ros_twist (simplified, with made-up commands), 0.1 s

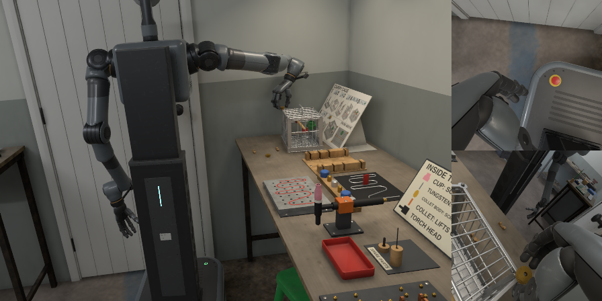R 418 -577 1015, 0 0 -100, -44 90 0, 34, tips 16 22 123, 26 72 124, 6 72 124, -13 40 66. L 71 200 540, -40 -65 -65, -47 -47 75, 96, tips 17 13 122, 29 -106 123, 6 -107 125, -18 -107 121. Base. Camera -1501 -318 1440, 95 3 -32, 1 -100 -7

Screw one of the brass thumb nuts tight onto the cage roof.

right_twist: {linear: {x: 0.000, y: 0.000, z: 0.000}, angular: {x: 0.00, y: 0.00, z: -0.07}}
right_gripper: {position: 0.021}
right_thumb: {thumb_x: 0.000, thumb_y: 0.016, thumb_z: 0.000}
right_index: {index_x: -0.005, index_y: -0.017, index_z: 0.000}
right_middle: {middle_x: 0.000, middle_y: -0.013, middle_z: 0.000}
right_ring: {ring_x: 0.000, ring_y: 0.000, ring_z: 0.000}
left_twist: {linear: {x: 0.000, y: 0.000, z: 0.000}, angular: {x: 0.00, y: 0.00, z: 0.00}}
left_gripper: {position: 0.096}
left_thumb: {thumb_x: 0.000, thumb_y: 0.000, thumb_z: 0.000}
left_index: {index_x: 0.000, index_y: 0.000, index_z: 0.000}
left_middle: {middle_x: 0.000, middle_y: 0.000, middle_z: 0.000}
left_ring: {ring_x: 0.000, ring_y: 0.000, ring_z: 0.000}
cmd_vel: {linear: {x: 0.000, y: 0.000}, angular: {z: 0.00}}
